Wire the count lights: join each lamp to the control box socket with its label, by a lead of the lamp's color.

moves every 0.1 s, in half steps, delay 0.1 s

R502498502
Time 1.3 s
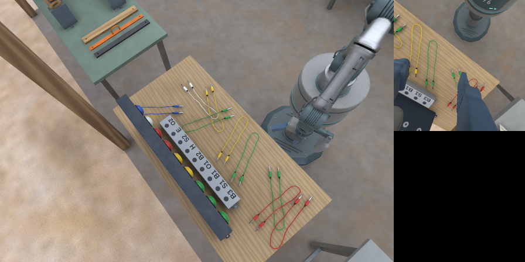C568 R579778338500600500585500447090e628660400

B502500495
B509501482
B517503464
B525504448
B531504437
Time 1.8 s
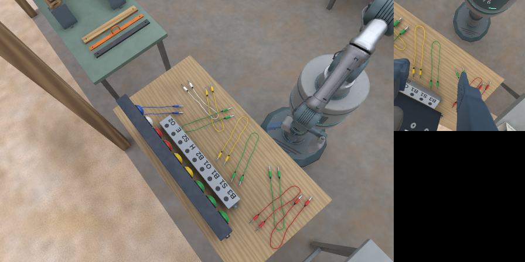C568 R569778339500600500580500440090e623660396

B534504431
B534504431
B531504436
B526503447
B518502462
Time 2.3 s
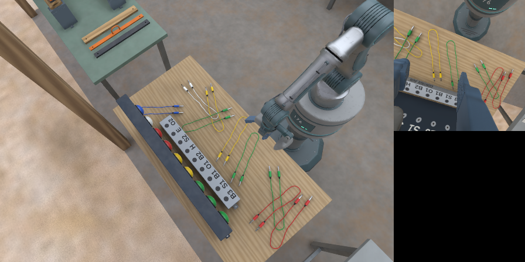C568 R543778345501600500564500423090e609660389

B509501480
hold
hold
hold
hold
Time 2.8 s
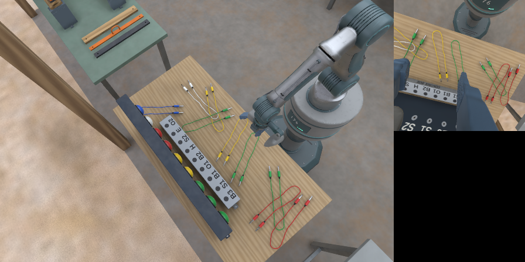C568 R540778347500600500562500421090e607660388

hold
hold
hold
R496516487500502500460
R489536471497506496460
R486544464492516491460
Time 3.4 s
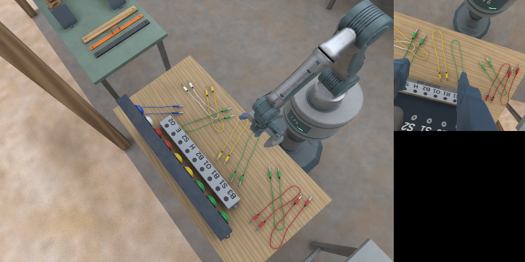C568 R539780346501600500561500421090e603661385

R486536466488526486500
R494528475485532484460
R496522478485532482473
R497520480485532482500
R495518481485532482500
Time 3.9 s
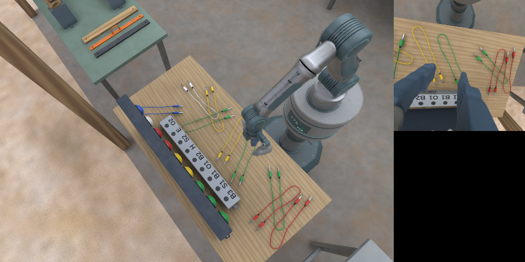C568 R536788338512599490542486410047e593665382

R495518481485532482500
R497518480485534482500
R496520478485534482500
R494518479485532482500
R495518481485532482500
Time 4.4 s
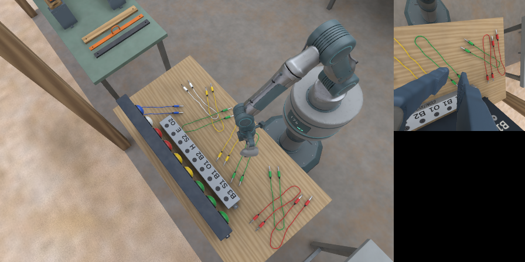C568 R534794332523593470507468405023e582671381

R495518481485532484500
R494518479485532484500
R494518479485532482500
R495518481485534482500
R495518481485532482500
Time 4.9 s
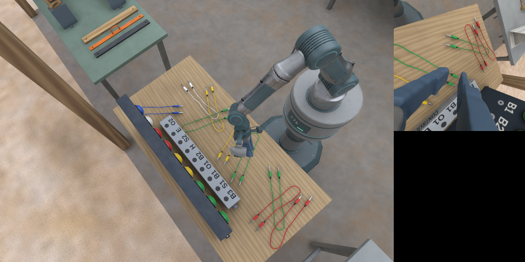C568 R532800327526584452474458413023e575676381

R495516481485532482500
R492518479485532482500
R492518479485534482500
R493518481487534482500
R493518483487532482500
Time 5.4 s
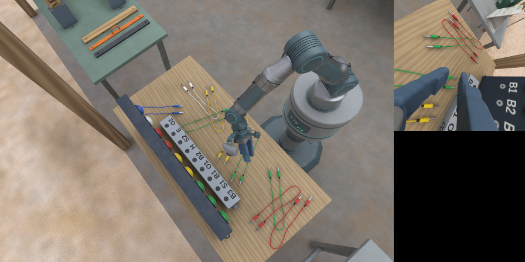C568 R530805321522572434443455431023e567681382

R493518481485532484500
R493518481485532484500
R493518481485532482500
R491520483485532482500
R491520483485534482500
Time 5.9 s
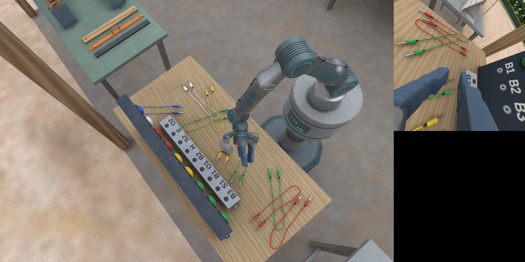C568 R527810316512560421420459457023e560687381

R493520485487534482500
R493518483487532482500
R493520485485532484500
R493522485485534484500
R494522487485534482500
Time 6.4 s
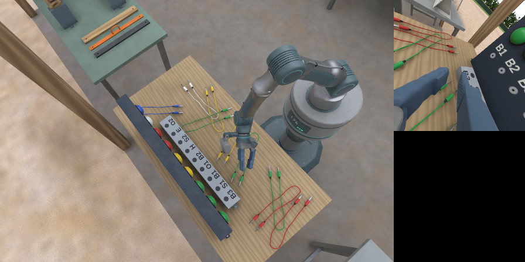C568 R525815313498551414406468484023e556693378

R494522487485532482500
R492522489485532482500
R494524491487532482500
R497526492487532482500
R495528495485532484500
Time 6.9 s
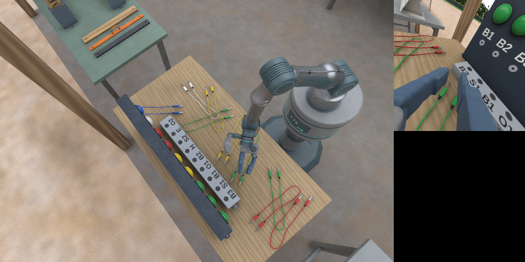C568 R522823309477541412403486519023e550704371

R498532498488530486500
R498536500490526487500
R500540500492516491500
R502542498495508497500
R502532500
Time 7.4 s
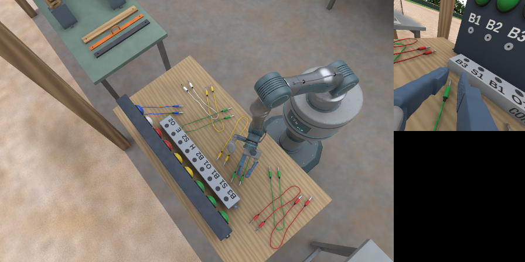C568 R521832309463536414408500540023e546716365

R502518502
R500506502500500500500
R502502500
R502500500
hold
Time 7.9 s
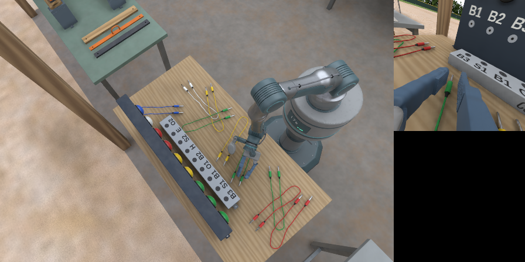C568 R521837309462536414408500540023e545719364

hold
hold
hold
R504496501
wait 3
R507506495500502500500
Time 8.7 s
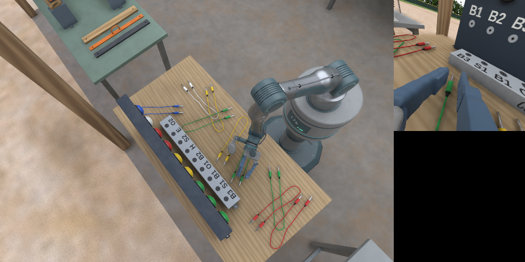C568 R522836309462536414408500540023e545719364

R511514490500506500500
R509524490
R505526495
R502526502
R502520502
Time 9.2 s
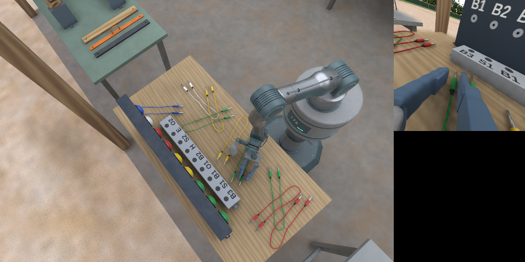C568 R523843307460536415410500543023e544725360

R502512502
R502506500
hold
R502504500
hold
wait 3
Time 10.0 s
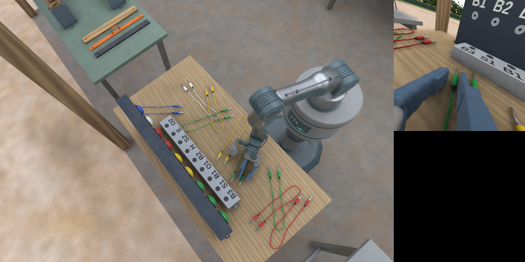C568 R523844307460535415410500543023e543727360

hold
hold
hold
hold
hold
R502504500502500500476
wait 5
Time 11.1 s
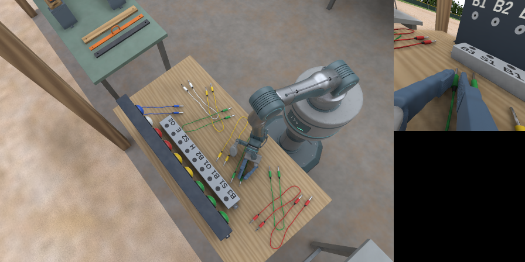C568 R523844307460535415410500543011e544727360

hold
hold
R502478500
R502450502500500502500
R502412514498502502500
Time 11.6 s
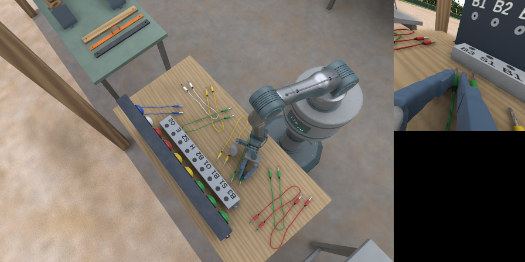C568 R523840307460535416410499543011e545722360

R507396527498502498500
R509390543499504492500
R511398555500504486500
R513404565501506482500
R513406569502508477500
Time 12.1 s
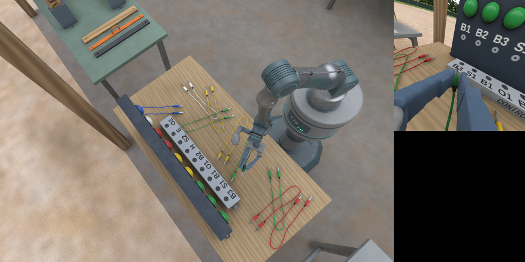C568 R525814319460539417412507546011e556695375

R511406569503508479500
R511404567505508483500
R507400556507506491500
R503392542508504497500
R496386525509504503500
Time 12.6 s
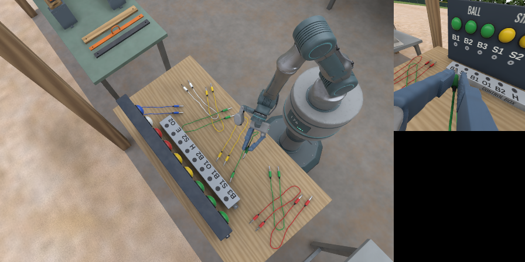C568 R527792333460546421416516552011e575673389

R492382511509502507500
R488382498510500511500
R484384488510500513500
R480386479510500513500
R479386471509502515500
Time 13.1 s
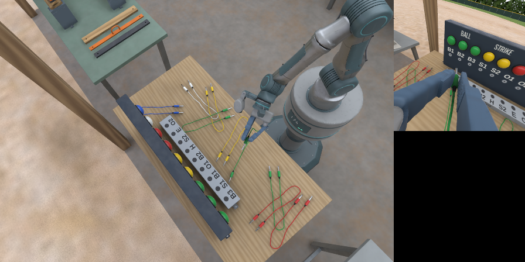C568 R523760334455550427416504554011e614657398

R478388465507502515500
R477390461507504515500
R475390460507506515500
R477390457505508515500
R477390459501510516500
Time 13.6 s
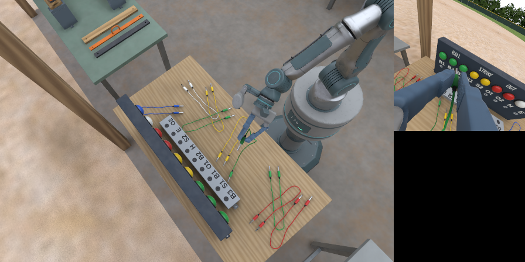C568 R516732324445549432419489558011e628656402

R478392463499510516500
R480400467496510515500
R483408472496512513500
R488416478494512513500
R489422482494510513500
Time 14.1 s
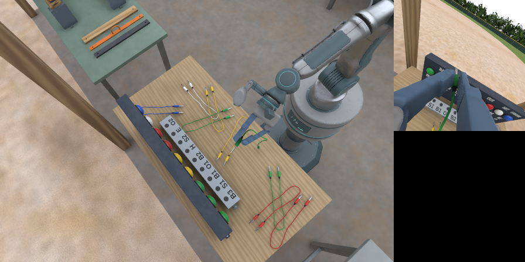C568 R510708315433540437427481566011e632656403

R491428485492508511500
R492428487491508510500
R494426491491508510500
R497426492492508511500
R499424494492508511500
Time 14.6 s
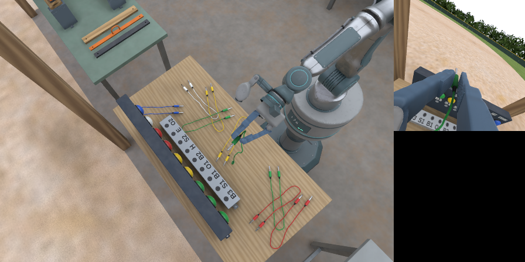C568 R508691312425529440434479572011e633656404

R499422496490506512500
R500440498493504507500
R502458500495502505500
R502470500497500505500
R502472502
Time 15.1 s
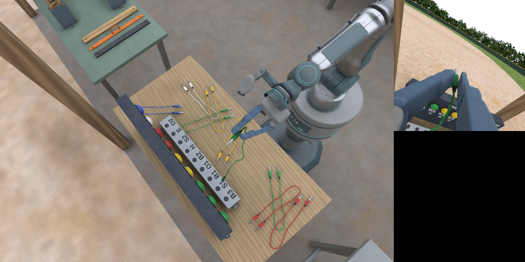C568 R507678311422520441438479576011e634656405

R500474502498500502500
R501474504496502503500
R502474502496502503500
R502464502497500505500
R502450502495500507500
